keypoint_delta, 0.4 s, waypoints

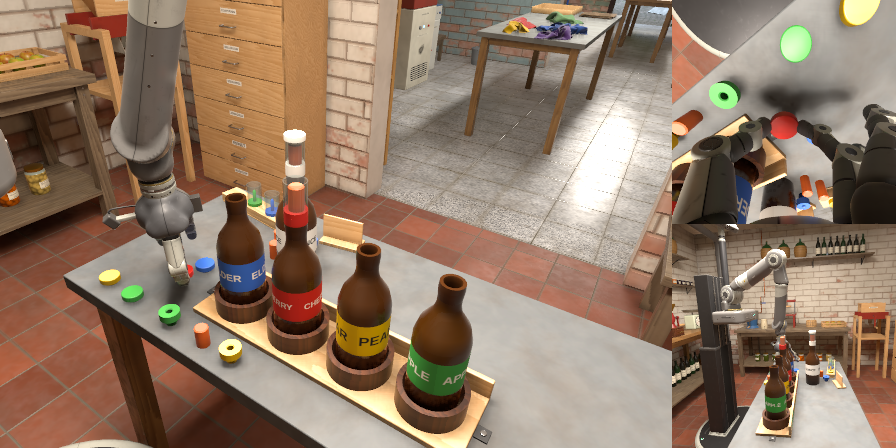R -289 562 746, 6 100 6, -33 -4 94, 32, tips 0 -28 175, 30 108 169, 0 27 177, -30 108 169. Camera 612, 2 52 85, 100 -3 0

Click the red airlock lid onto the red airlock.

R531409478495500513505501485t500532486i500490506m500453476r500490506
